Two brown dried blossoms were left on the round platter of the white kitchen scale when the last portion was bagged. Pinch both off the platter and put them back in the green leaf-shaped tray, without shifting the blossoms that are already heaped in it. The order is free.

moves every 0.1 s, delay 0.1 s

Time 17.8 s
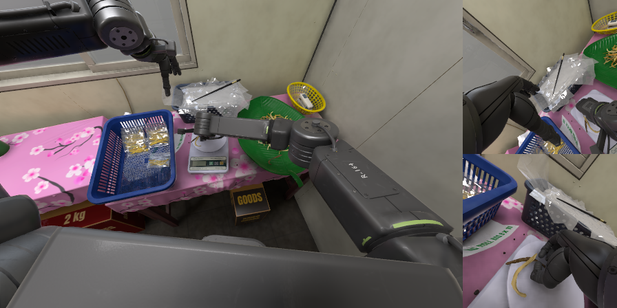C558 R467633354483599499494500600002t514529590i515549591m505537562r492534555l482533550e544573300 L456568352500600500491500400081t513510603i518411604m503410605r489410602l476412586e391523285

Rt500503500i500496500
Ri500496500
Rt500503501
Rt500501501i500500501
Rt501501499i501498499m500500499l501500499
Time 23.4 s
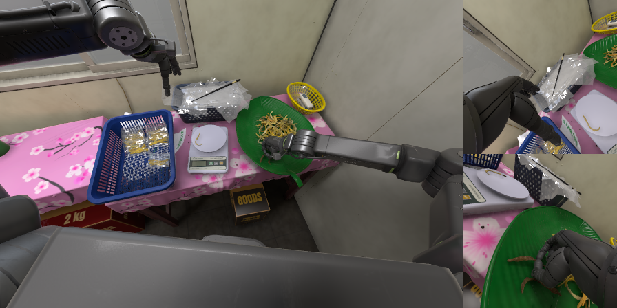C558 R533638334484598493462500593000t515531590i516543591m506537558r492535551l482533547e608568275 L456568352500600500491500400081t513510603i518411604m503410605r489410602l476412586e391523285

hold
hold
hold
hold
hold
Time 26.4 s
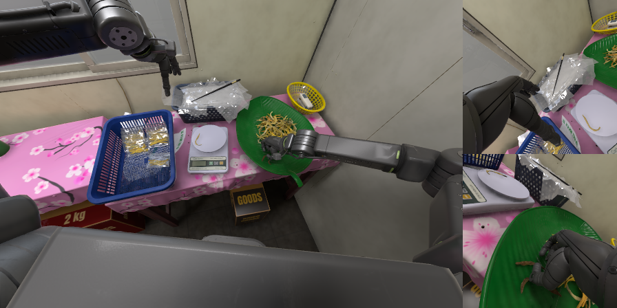C558 R533637334484598493462500592008t514525590i515554592m506537562r492534555l482533550e608568276 L456568352500600500491500400081t513510603i518411604m503410605r489410602l476412586e391523285

R500451499
R500444499
R500444499
R500449499
R500459499
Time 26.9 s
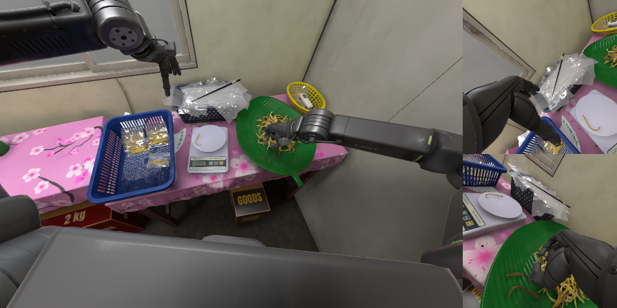C558 R533617334484598493462500592008t514525590i515554592m506537562r492534555l482533550e611559275 L456568352500600500491500400081t513510603i518411604m503410605r489410602l476412586e391523285

R500470499
R500482499
R500490499
hold
hold
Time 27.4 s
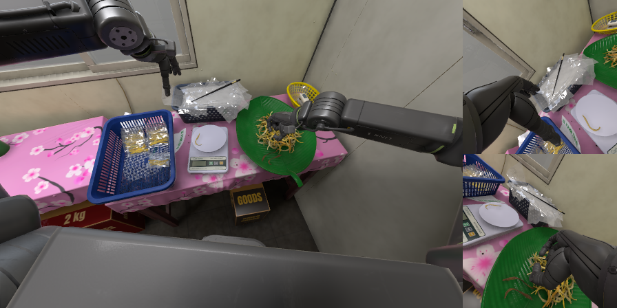C558 R533607334484598493461500592008t514525590i515554592m506537562r492534555l482533550e612554274 L456568352500600500491500400081t513510603i518411604m503410605r489410602l476412586e391523285

hold
hold
hold
hold
hold
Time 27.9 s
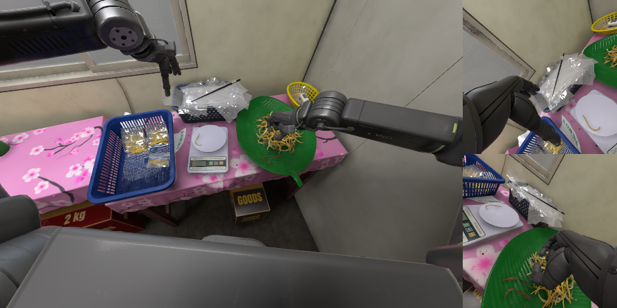C558 R533607334484598493461500592008t514525590i515554592m506537562r492534555l482533550e612553274 L456568352500600500491500400081t513510603i518411604m503410605r489410602l476412586e391523285

hold
hold
hold
hold
hold
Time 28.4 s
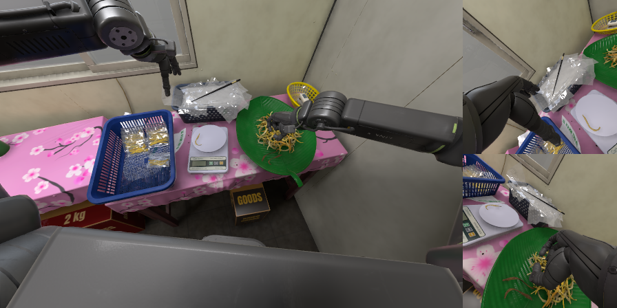C558 R533607334484598493461500592008t514525590i515554592m506537562r492534555l482533550e612553274 L456568352500600500491500400081t513510603i518411604m503410605r489410602l476412586e391523285

done
